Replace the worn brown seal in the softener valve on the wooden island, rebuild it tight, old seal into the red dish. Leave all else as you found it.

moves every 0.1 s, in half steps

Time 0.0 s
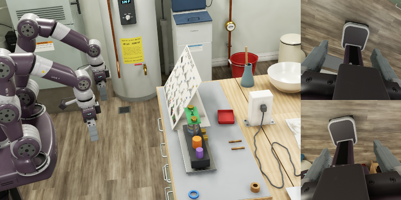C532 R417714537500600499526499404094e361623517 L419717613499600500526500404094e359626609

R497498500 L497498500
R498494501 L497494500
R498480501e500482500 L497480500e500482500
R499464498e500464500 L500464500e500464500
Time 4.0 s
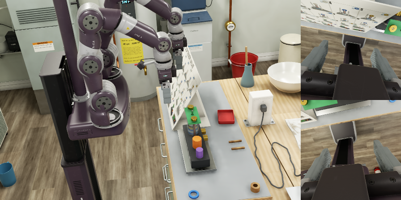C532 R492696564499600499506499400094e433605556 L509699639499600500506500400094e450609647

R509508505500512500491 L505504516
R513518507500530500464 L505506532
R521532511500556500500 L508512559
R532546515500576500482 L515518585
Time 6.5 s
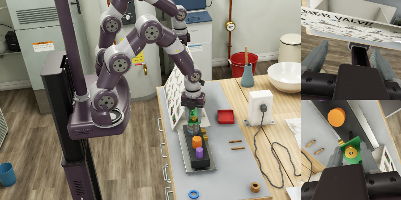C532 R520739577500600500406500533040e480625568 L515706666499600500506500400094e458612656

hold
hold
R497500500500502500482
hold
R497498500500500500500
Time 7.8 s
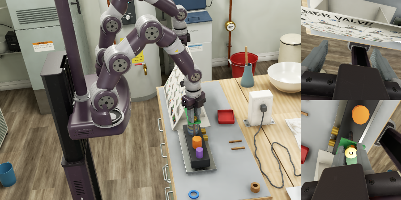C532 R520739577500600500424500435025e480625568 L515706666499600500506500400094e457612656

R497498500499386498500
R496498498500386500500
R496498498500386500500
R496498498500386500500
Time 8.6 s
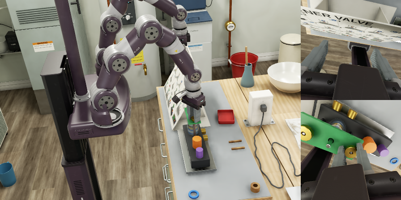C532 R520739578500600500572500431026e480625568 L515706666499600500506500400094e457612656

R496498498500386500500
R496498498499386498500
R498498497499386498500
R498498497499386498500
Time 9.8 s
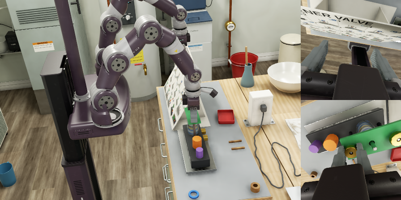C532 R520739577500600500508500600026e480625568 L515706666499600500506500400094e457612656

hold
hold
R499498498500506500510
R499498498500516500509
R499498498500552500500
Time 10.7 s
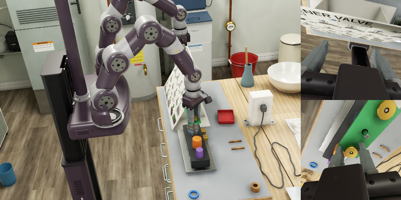C532 R520739577500600500574500567034e480625568 L515706666499600500506500400094e457612656

R499498498500614500500
R499498498500614500500
R499498498500614500500
R497498500500614500500
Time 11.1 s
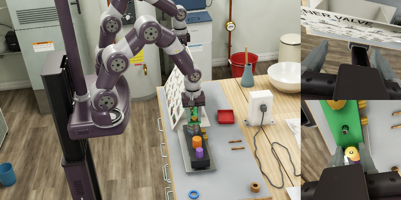C532 R520739577500600500600500500034e480625568 L515706666499600500506500400094e457612656

R497498500501612502500
R497500500501614502500
R499500498500614500500
R499498498500614500500
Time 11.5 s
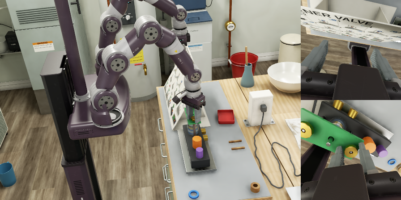C532 R520739577500600500560500420034e480625568 L515706666499600500506500400094e457612656

R497498500500614500500
R497498500500614500500e507496502 Le501502502
R497498500502614499500
R497500500503614500500
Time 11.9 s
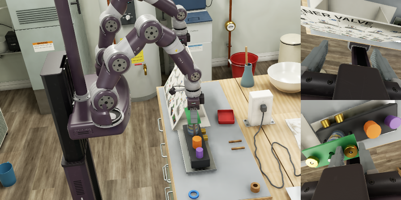C532 R520738577500600499492499400034e480624568 L515706666499600500506500400094e457612656

R497500500501614502500
R497498500500612500500
R497498500500614500500
R497498500500614500500
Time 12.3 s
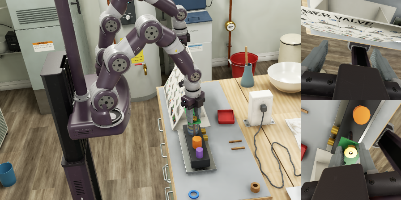C532 R520739577500600500415500448034e480625568 L515706666499600500506500400094e457612656

R499498498500614500500
R499498498502614499500
R499498498502614499500
R497498500500614500500
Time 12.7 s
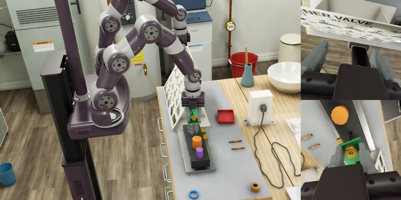C532 R520739577500600500404500528034e480625568 L515706666499600500506500400094e457612656

R497498500501606502500
R497498500500570500500
R499498498500530500488
R499500498500504500500
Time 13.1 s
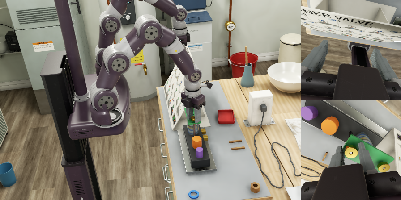C532 R520738577500600500431500572026e480625568 L515706666499600500506500400094e457612656

R497500500500488500500
R497500500500448500500
R497500500500408500496
R497498500499388498500
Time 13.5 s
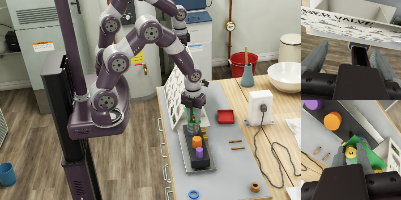C532 R520738577499600500411500545026e480625568 L515706666499600500506500400094e457612656

R497498500500386497500
R497498500502386499500
R497498500500384500500
R497498500500384500500
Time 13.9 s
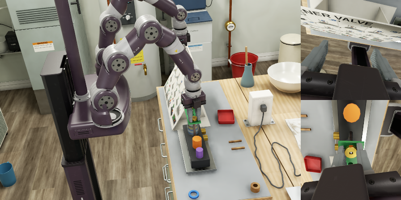C532 R520738577500600500404500473026e480625568 L515706666499600500506500400094e457612656

R497498500499386498500
R497498500499384498500
R496498501500386500500
R494498499500386500500
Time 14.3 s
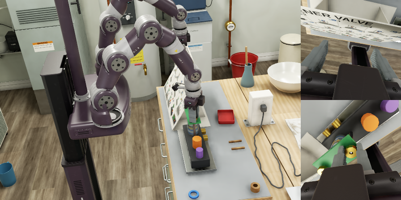C532 R520738577500600500465500406026e480625568 L515706666499600500506500400094e457612656

R494498499500384500500
R496498498500386500500
R496498498499386498500
R496498498499384498500
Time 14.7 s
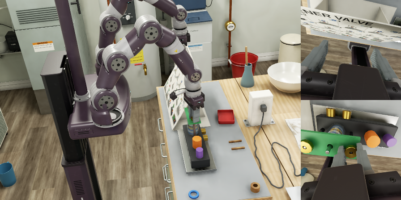C532 R520738578500600501546500411026e480625568 L515706666499600500506500400094e457612656

R496498498499384498500
R496498498497386500500
R496498498497386500500
R496498498499386498500
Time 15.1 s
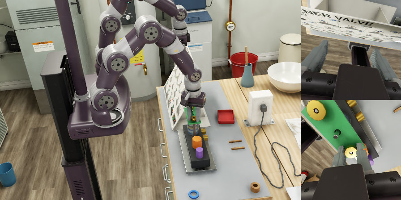C532 R520738578500600500597500475026e480625568 L515706666499600500506500400094e457612656

R498498497499386498500
R498498497499384498500
R498498497499384498500
R498498497499386498500
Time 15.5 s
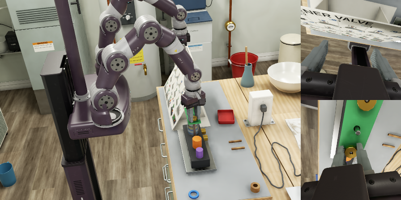C532 R520738578500600500584500555026e480625568 L515706666499600500506500400094e457612656

R498498497500386500500
R498498497500386500500
R498498497502392499500e506496501 Le503502500
R499498498502430499500
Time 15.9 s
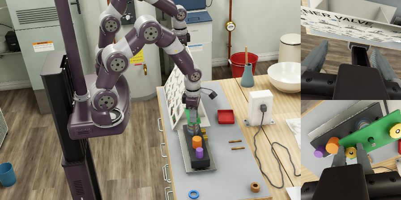C532 R520738577499600500517500599026e480625568 L515706666499600500506500400094e457612656

hold
hold
hold
R499500498500504500510
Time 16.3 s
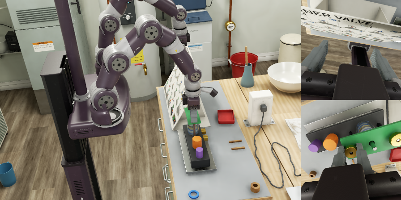C532 R520738577500600500506500600026e480624568 L515706666499600500506500400094e457612656

R499500498500516500509
R499498498500552500500
R497498500500590500500
R497498500500610500500
